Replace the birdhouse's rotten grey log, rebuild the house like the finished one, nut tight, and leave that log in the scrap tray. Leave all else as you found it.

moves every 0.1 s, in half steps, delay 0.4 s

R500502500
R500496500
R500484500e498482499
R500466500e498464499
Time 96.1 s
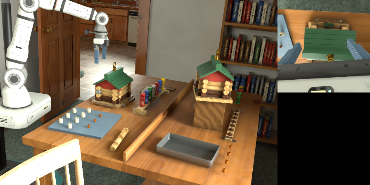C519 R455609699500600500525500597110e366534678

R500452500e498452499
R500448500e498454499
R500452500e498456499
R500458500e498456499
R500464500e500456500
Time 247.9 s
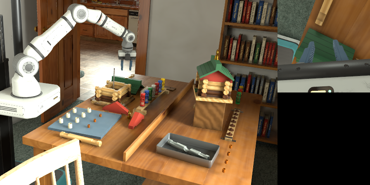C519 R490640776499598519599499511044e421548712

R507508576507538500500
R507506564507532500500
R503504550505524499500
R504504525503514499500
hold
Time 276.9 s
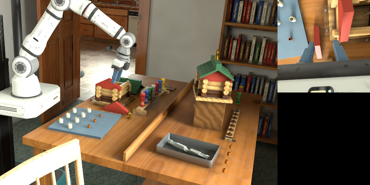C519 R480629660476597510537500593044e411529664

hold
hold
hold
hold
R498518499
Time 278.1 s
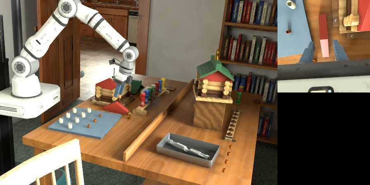C519 R484644652476597510537500593044e421537659

R500518500
hold
hold
hold
R500500500500500500460
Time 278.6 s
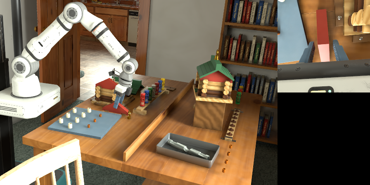C519 R484658652476597509536500593044e427542658

R500502500500500500460
R500502500500500500460
R498502499500500500467
hold
hold
R500492500
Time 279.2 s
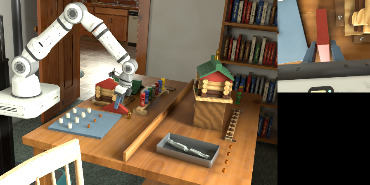C519 R484659652476597509536500593029e428543658

R499474502
R499446502
R500420500
R500404500
R500396500
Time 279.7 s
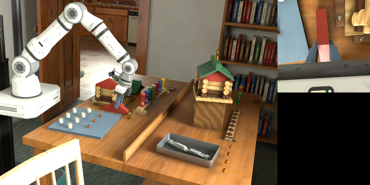C519 R484658652476597509536500593024e427542657

R500392504
R500392512
R501398526
R501406547
R499422569
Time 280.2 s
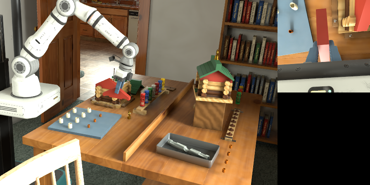C519 R484635652476597509536500593024e418534659

R498440587
R500460599
R501476605
R499486608500502500500
R499488608
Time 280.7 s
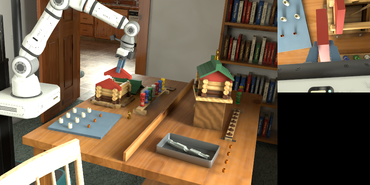C519 R483611663476597509536500593024e409528664

R499492608
R501502609
R501524602
R499548592
R499574569
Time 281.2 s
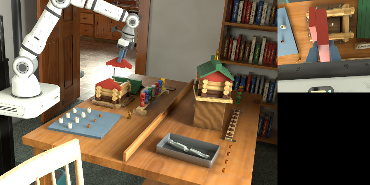C519 R483605690476597509537501593024e407527674

R501592542
R501590519
R499570506
R499542502
R498520499
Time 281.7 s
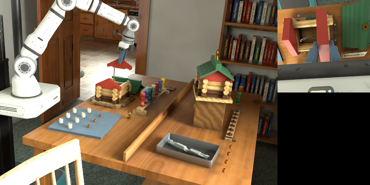C519 R483616713476597509537501593024e411530683

hold
hold
hold
hold
R500516500
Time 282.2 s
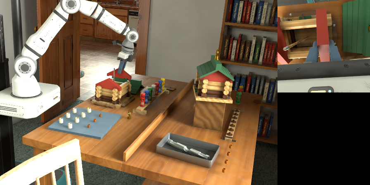C519 R483629714476597509537500593024e416533685

R502532501
R502536501
R500528500
R498522499
R500520500
R500514500
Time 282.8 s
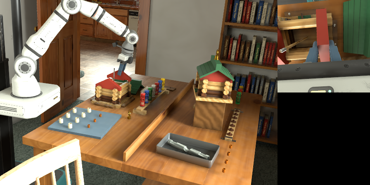C519 R483632714476597509537500593024e417534686

hold
hold
R500506500500500500520
hold
hold
hold
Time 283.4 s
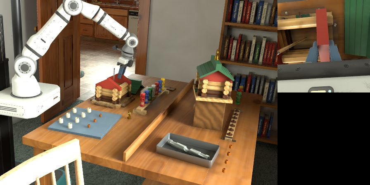C519 R483636714476597509537500593024e419536686

hold
hold
R500492500
R500476500
R500458500
R499448502
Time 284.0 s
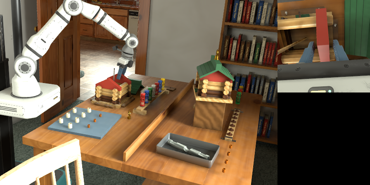C519 R483637714476597509537500593044e419536686

R501450522
R504460553
R508478581
R509500596
R509514600
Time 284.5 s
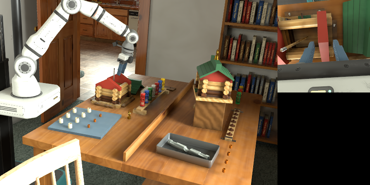C519 R483629714476597509537500593044e416534685

R508522602
R509526600
R510532594
R508534577
R504532553
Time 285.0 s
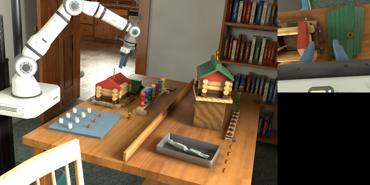C519 R485624734476597509537501593044e418537694

R502524529
hold
hold
hold
hold
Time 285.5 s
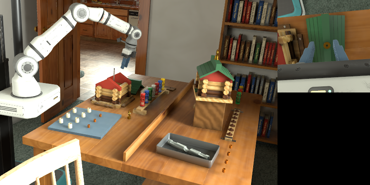C519 R487632755476597509537501593044e424547705

hold
R511514493
R521530487500502500500
R523554488
R516566493
R506570497
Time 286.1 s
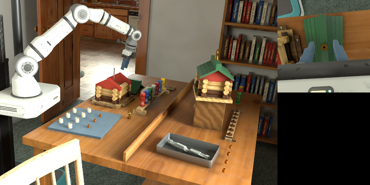C519 R487633756476597509537500593044e424547706

R504564498
R500550500
R498536499
R498518499
R500508500
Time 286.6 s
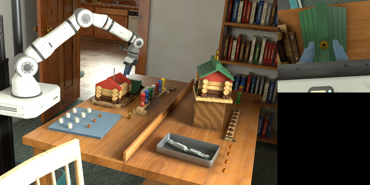C519 R491645754476597509538500593044e429554707

hold
hold
R500500500500500500460
R500500500500500500460
R500502500500500500460
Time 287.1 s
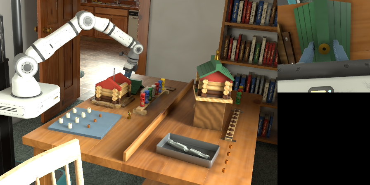C519 R491653754476597510538500593044e431556708

R498502499500500500466
hold
hold
R500498500
R500482500
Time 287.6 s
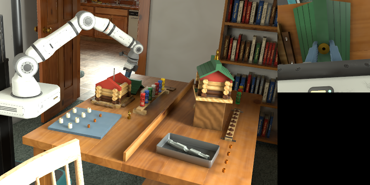C519 R491653754476597510538500593024e431556708

R500456500
R500424500
R500402500
R500390500
R500386500500498500500
R499386495501494498500
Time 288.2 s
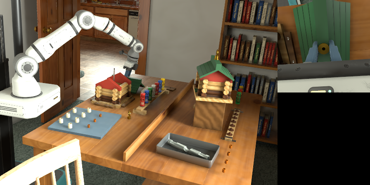C519 R491649754476597509538500593024e430555707

R495390485501488498500
R491400472500478496500
R488416461500468496500
R485440454500464496500
R484460451500462496500
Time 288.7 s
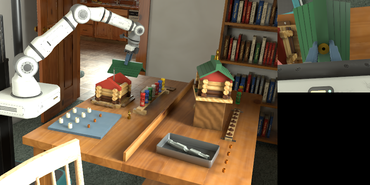C519 R491622754476597509536500593024e424547704

R484476451499462495500
R484482451499462495500
R486488452499462497500
R486488452499462497500
R486490452498460499500
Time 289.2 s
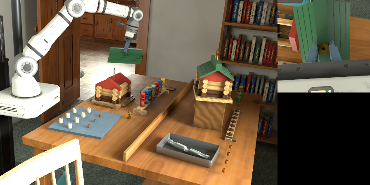C519 R488602744478598504511498599024e418539699

R484488451498460499500
R484488451498462499500
R486488452498462499500
R484488451497462498500
R486488452497462501500
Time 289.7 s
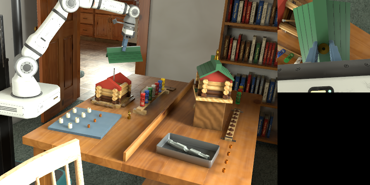C519 R484598732481598497476499597024e411532694

R486488452497462501500
R486488452497462501500
R484488451496462502500
R484490451496462502500
R486494452496462502500
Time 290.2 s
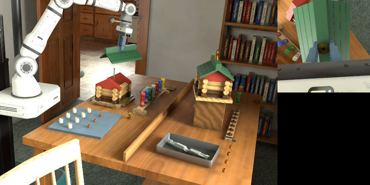C519 R481595719485598489445501583024e405527689

R485500454495462504500
R485512454495462504500
R487528455495464504500
R489540468496474502500
R494542483499486502500
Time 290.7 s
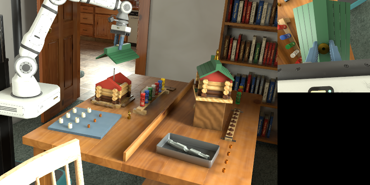C519 R477593707488598482420501560024e398523684

R499528495
hold
hold
hold
R500502500
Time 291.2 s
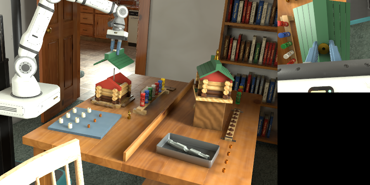C519 R474600698491597476407500537024e394522682

R500504500
R499518497
R499532497
R500544496
R499548497
R499550497
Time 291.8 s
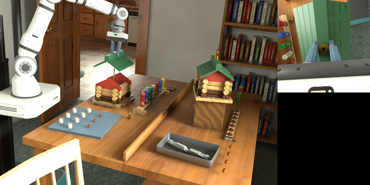C519 R475601698491597476407500537024e395522682

R500546500
R500544500
R499542502
R498538499
R500532500
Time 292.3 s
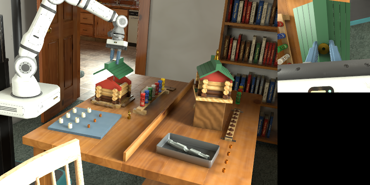C519 R475613697490597476407500537024e397523682

R500520500
hold
hold
hold
R502502501
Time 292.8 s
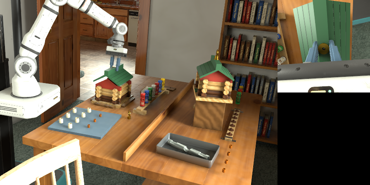C519 R475622697491597476407500537024e401524683

R501502503
R501504503
R499506502
R500510500
R500512500
R500512500
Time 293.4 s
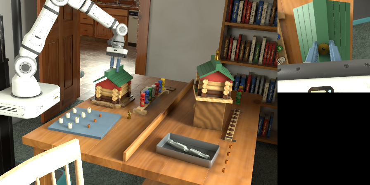C519 R475623697491597476407500537024e402525684

R500512500
R500512500
R500512500
R500508500
hold
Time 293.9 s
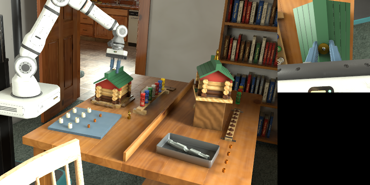C519 R475625697491597476407500537024e402525684

hold
R500506500500500500519
hold
hold
hold
hold
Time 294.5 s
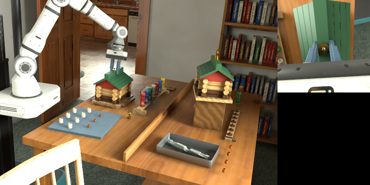C519 R475626697491597476407500537024e403526684

hold
R500492500
R500474500
R500454500
R498442499
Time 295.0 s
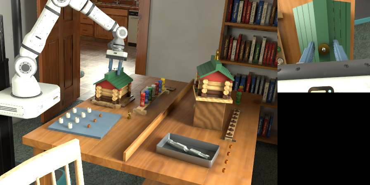C519 R475627697491597476407500537043e403526685

R505442484502496501500
R515448458504488500500
R527472430508480502500
R533506412511476502500
R537534406511474502500
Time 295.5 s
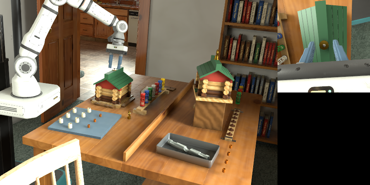C519 R475617697491597476407500537043e400524683

R538548404512474500500
R537552406512472500500
R537552406510472499500
R536552407510474499500
R536550407510474499500
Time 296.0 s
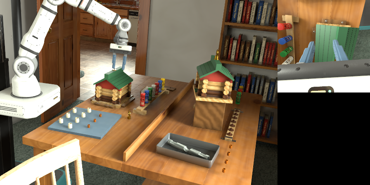C519 R483615678493598483402496519043e400523676

R536550407511474497500
R535552405509472496500
R535552409509474496500
R533556412508476498500
R527552430506480497500
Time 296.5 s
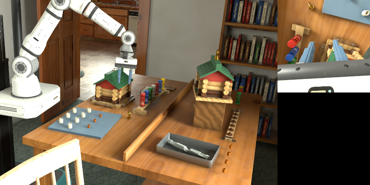C519 R492628654496600492400496495043e410528666

R517546452504486498500
R508530475501492498500
R503516490
R501506498
hold
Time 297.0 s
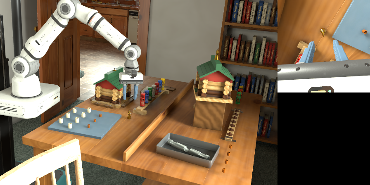C519 R500641633499600499403499475043e421537654

hold
R499514506500498500500
R496530511501496498500
R495550513
R497560510500498500500
R499560506
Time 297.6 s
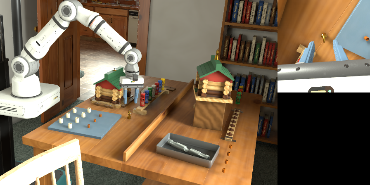C519 R501644631500600500404500472043e423539652

R501552503
R499540502
R500528500
R500516500
hold
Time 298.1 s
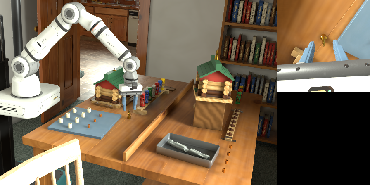C519 R500656633500600500405500470043e427543652

hold
hold
R498502499500500500460
R498502499500500500460
R500502500500500500460
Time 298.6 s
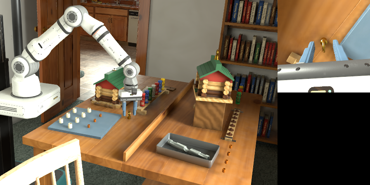C519 R500662633500600500405500470043e429546651

R500502500500500500460
hold
hold
hold
hold
hold
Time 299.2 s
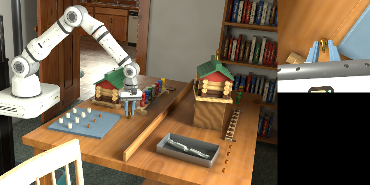C519 R500662633500600500405500470017e429546651

hold
R499490502
R499472502
R498446503500498500500
R497422510500494500500
R491406523500486500500
R484404539500478500500
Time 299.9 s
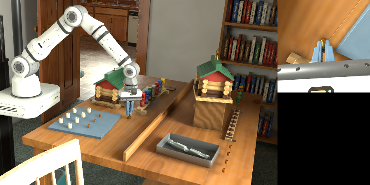C519 R500661633500600500405500470006e429545651

R478414554500472500500
R473428563500466500500
R471444566502462501500
R470454568502462501500
R471460569500462500500
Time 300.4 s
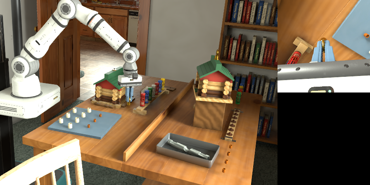C519 R498641638500600500408500462006e420536655

R471462569500462500500
R471462569500462500500
R471462569501462503500
R471460569502462501500
R471460569502462501500
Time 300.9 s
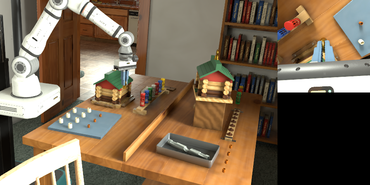C519 R491626654501600500424500435006e408527664

R471460569500462500500
R471460569500462500500
R471462569500462500500
R471464566502462501500
R471470569500462500500
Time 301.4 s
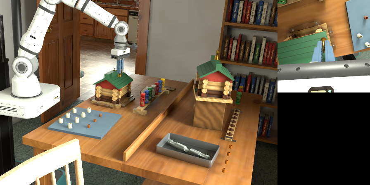C519 R484616672500600500450500413006e397522670

R471478569500462500500
R476494558500468500500
R484516539502478501500
R492524521502488501500
hold
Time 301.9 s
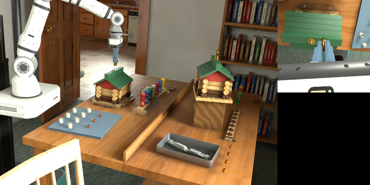C519 R476606689500600500482500402006e389519675

hold
hold
hold
R508516498
R515528497
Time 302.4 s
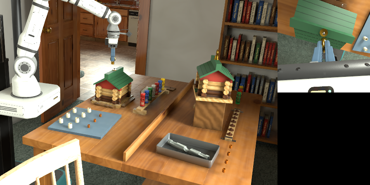C519 R472608699500600500500500400006e387519677

R517532498
R510526499
R501522498
R500518500
R500512500
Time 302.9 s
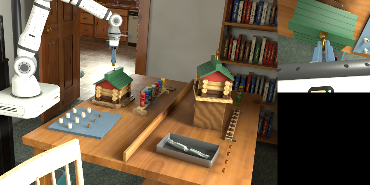C519 R474611698500600500500500400006e389519677

hold
hold
R500506500500542500500
R500506500500586500500
R500506500500610500500
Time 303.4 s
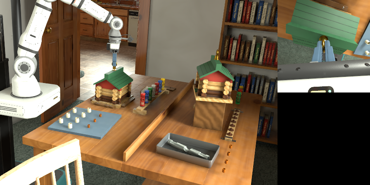C519 R475614698500600500500500400006e392520677

R500506500500612500500
R501506498500612500500
R501506498500612500500
R499506497500612500500
R499506497500612500500
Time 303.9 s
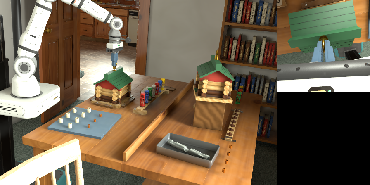C519 R475614698500600500446500416006e392520677

R499506497500612500500
R499506497500614500500
R499506497500614500500
R498506499500612500500
R498506499500612500500
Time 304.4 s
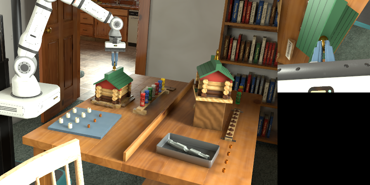C519 R475614698500600500400500497006e392520677

R498506499500612500500
R498506499501612498500
R498506499501612498500
R498506499500612500500
R498506499500612500500
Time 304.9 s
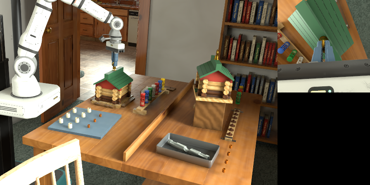C519 R475614698500600500442500581006e392520678

R498506499501612498500
R498506499501614498500
R498506499500614500500
R497506501500612500500
R497506501500612500500
